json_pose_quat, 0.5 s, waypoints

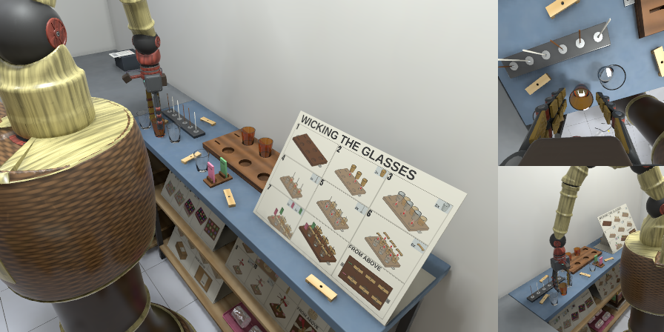R 473 228 65, 0 0 -100, -51 -86 0, 65. Camera -273 -730 666, 66 49 -57, 60 -80 1
{"arm": {"position": [0.473, 0.228, 0.065], "rotation": [0.001, -0.964, 0.266, 0.003], "gripper": 0.065}}

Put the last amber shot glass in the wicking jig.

{"arm": {"position": [0.473, 0.228, 0.063], "gripper": 0.044}}
